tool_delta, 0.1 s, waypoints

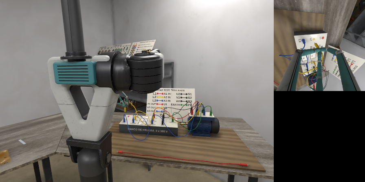R -107 363 1184, 34 87 35, 57 -49 65, 0, tips 0 -2 200, 4 3 200, -5 3 201. Base. Camera 1461, -1 21 98, 100 3 0

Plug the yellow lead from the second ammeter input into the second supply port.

R503495535497502503561t500532484i460476475m540477475 B500499500
